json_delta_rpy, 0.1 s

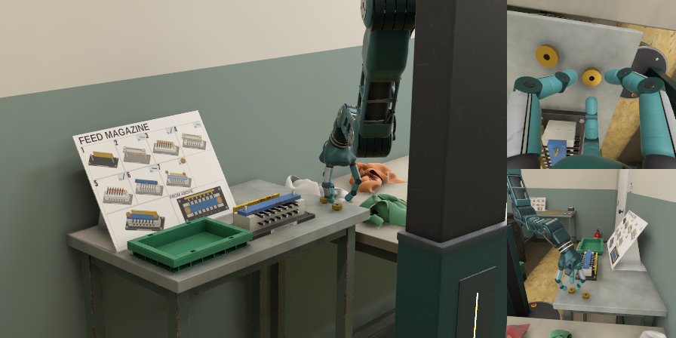R 483 -260 42, -1 0 -100, -96 27 1, 41, tips 0 -29 152, 25 14 153, -25 14 153. Base. Camera -1051 1246 707, 76 -60 -27, -62 -78 0

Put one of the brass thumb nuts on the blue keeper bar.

{"arm": {"position": {"x": -0.7, "y": 0.6, "z": -5.3}}}
